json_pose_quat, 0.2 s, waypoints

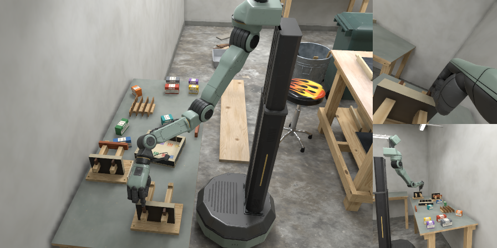R 474 671 159, -5 34 -94, 15 93 33, 0, tips 27 52 97, 23 57 149, 8 53 89, -13 48 80. Base. Camera 186 1459 1237, 10 -78 -62, -99 -12 0
{"arm": {"position": [0.474, 0.671, 0.159], "rotation": [0.039, -0.072, -0.982, -0.171], "gripper": 0.000, "thumb": [0.027, 0.052, 0.097], "index": [0.023, 0.057, 0.149], "middle": [0.008, 0.053, 0.089], "ring": [-0.013, 0.048, 0.080]}, "base": [0.000, 0.000, 0.000]}

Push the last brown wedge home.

{"arm": {"position": [0.474, 0.671, 0.149], "thumb": [0.027, 0.053, 0.097], "index": [0.023, 0.058, 0.149]}}
